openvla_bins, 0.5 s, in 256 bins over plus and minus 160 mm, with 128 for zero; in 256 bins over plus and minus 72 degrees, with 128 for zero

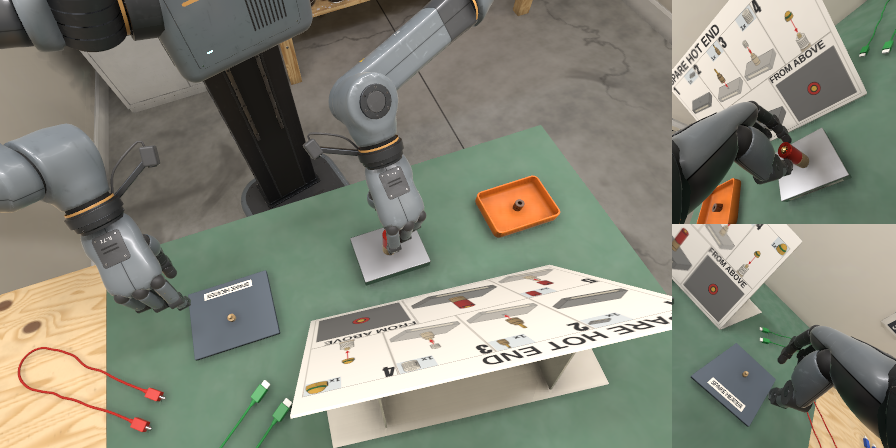R -240 94 559, 13 49 86, 42 76 -50, 24, tips 17 18 123, 26 74 125, 6 44 75, -13 41 67. L 90 17 626, 13 49 86, -39 -77 50, 10, tips 11 -29 122, 25 -65 124, 6 -45 64, -14 -43 57. Base. Camera 653, -11 -45 -88

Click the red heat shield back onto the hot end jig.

128 128 128 128 128 128 64 128 128 128 128 128 128 128 128 128 128 128 128 145 102 85 128 130 132 107 132 143 129 130 114 128 128 128 135 128 129 134 128 128 128
